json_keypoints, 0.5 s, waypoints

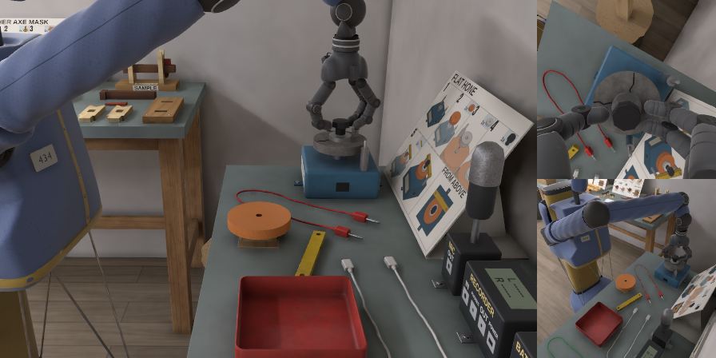R 754 212 145, 0 0 -100, 85 53 0, 49, tips 0 -37 159, 15 35 161, -15 35 160. Base. Camera 773 -1031 538, -14 91 -39, 99 15 0
{"arm": {"points": [754.6, 212.6, 264.7, 725.1, 194.0, 144.8, 783.4, 230.7, 144.6], "thumb": [0.0, -36.5, 158.8], "index": [15.2, 34.5, 160.6], "middle": [-15.2, 35.1, 160.4]}, "base": [0.0, 0.0, 0.000]}

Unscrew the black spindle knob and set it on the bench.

{"arm": {"points": [754.0, 212.4, 264.6, 721.5, 200.8, 144.8, 785.5, 223.8, 144.5], "thumb": [0.0, -35.5, 158.8], "index": [15.2, 34.4, 160.5], "middle": [-15.2, 34.1, 160.4]}}
